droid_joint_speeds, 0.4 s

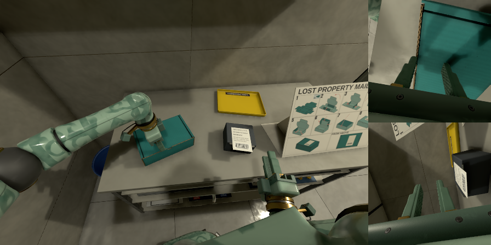R joints -9 64 -64 137 -36 -129 66, 290 -343 158, 90 -43 0, 1 1 -100, 26. L joints 76 12 -82 80 104 -96 12, 492 -18 84, -8 -19 -98, 99 11 -10, 46. Torso joints 264. Base. Head -17 50. Camera 170 -22 584, 61 -19 -77, -29 -96 0

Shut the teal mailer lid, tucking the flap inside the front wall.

[0.00, 0.00, 0.00, 0.00, 0.00, 0.00, -0.01, 0.76, 0.18, 0.16, 0.05, 0.26, 0.23, -0.15, 0.17, 0.68, 0.000, 0.000, 0.000, 0.000, 0.00, 0.00]
